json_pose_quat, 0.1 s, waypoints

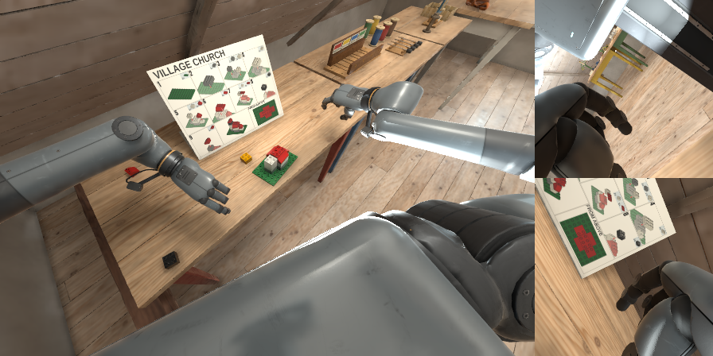R 499 -478 129, 46 -27 -85, 83 47 31, 36, tips 17 10 123, 27 82 125, 6 43 75, -13 41 66. L 350 -5 97, -13 -42 -90, 87 38 -31, 36, tips 17 -9 124, 26 -79 125, 6 -44 75, -13 -40 67. Camera 113 -30 532, 48 -23 -84, -43 -90 0
{"right": {"position": [0.499, -0.478, 0.129], "rotation": [0.278, 0.516, 0.810, 0.012], "gripper": 0.036, "thumb": [0.017, 0.010, 0.123], "index": [0.027, 0.082, 0.125], "middle": [0.006, 0.043, 0.075], "ring": [-0.013, 0.041, 0.066]}, "left": {"position": [0.350, -0.005, 0.097], "rotation": [0.055, 0.510, 0.830, -0.218], "gripper": 0.036, "thumb": [0.017, -0.009, 0.124], "index": [0.026, -0.079, 0.125], "middle": [0.006, -0.044, 0.075], "ring": [-0.013, -0.040, 0.067]}}

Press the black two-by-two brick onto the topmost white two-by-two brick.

{"right": {"thumb": [0.016, 0.010, 0.123], "index": [0.026, 0.082, 0.125], "middle": [0.006, 0.044, 0.075], "ring": [-0.013, 0.040, 0.066]}, "left": {"position": [0.323, 0.075, 0.090], "rotation": [0.106, 0.541, 0.802, -0.228], "gripper": 0.035, "thumb": [0.017, -0.011, 0.124], "index": [0.027, -0.081, 0.125], "middle": [0.006, -0.043, 0.075], "ring": [-0.013, -0.040, 0.065]}}
